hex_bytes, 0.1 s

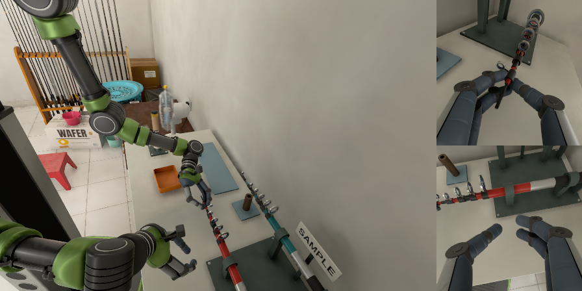R -30 570 266, 61 78 16, 28 -2 -96, 20, tips 0 -19 145, 12 18 146, -12 17 147. L 3 668 504, 51 42 -75, -76 -19 -62, 0, tips 0 8 144, 12 -11 147, -12 -2 144. Base. Camera 747, 5 61 79, 100 -9 0

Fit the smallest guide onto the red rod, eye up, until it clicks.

800800800800800800D7E8008008008008008008008008007FF7FA80083B8408C1FF2800800800800800800800800800800800800
